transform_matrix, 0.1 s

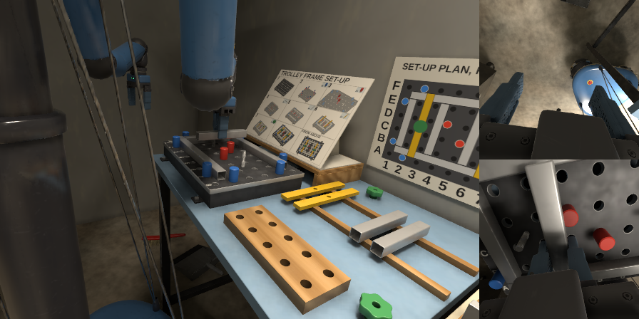R 402 -5 114, -1 -1 -100, -40 -91 1, 25. L 434 465 131, 0 0 -100, 0 -100 0, 94. Base. Camera -244 -519 331, 78 52 -34, 58 -81 9
right matrix: 0.915 -0.404 -0.006 0.402 -0.404 -0.915 -0.011 -0.005 -0.001 0.012 -1.000 0.114; gripper: 0.025
left matrix: 1.000 0.000 -0.001 0.434 0.000 -1.000 0.000 0.465 -0.001 0.000 -1.000 0.131; gripper: 0.094
base: 0.000 0.000 0.000

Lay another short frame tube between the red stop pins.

right matrix: 0.914 -0.406 -0.002 0.403 -0.406 -0.914 -0.003 0.005 -0.001 0.003 -1.000 0.098; gripper: 0.014
left matrix: 1.000 0.000 0.000 0.433 0.000 -1.000 0.000 0.464 0.000 0.000 -1.000 0.132
